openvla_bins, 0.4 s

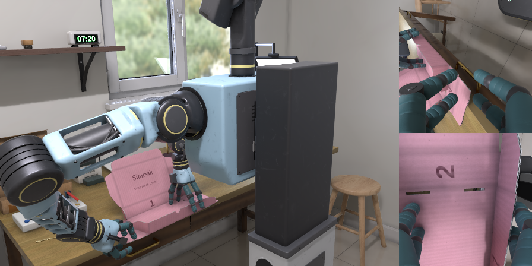R -49 254 1296, 11 98 15, 67 4 -74, 112, tips 18 -66 131, 19 66 131, -19 66 131, -19 -66 131. L -213 314 1039, 42 41 81, -28 91 -32, 20, tips 18 18 131, 19 -18 131, -19 -18 131, -19 18 131. Base. Camera 584, -3 -97 -25

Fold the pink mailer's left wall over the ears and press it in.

128 128 128 128 128 128 255 129 128 128 128 128 128 128 128 128 128 128 128 128 158 153 134 124 122 45 128 128 128 128 128 128 128 128 128 128 128 128 128 128 128
